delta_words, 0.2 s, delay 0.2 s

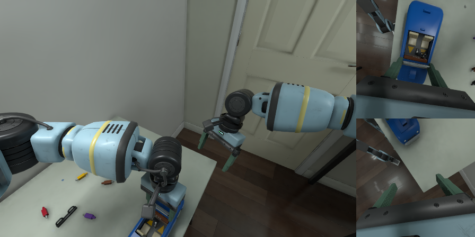R 118 460 317, -27 94 -20, -62 -1 79, 102. L -50 504 167, -12 98 -18, -85 0 52, 65. Base. Head 0 42. Camera 573, 0 67 74, 100 0 0

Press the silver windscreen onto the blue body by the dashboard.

R right 0 L right 1 down 17 tipleft 1 close 10 B500500500
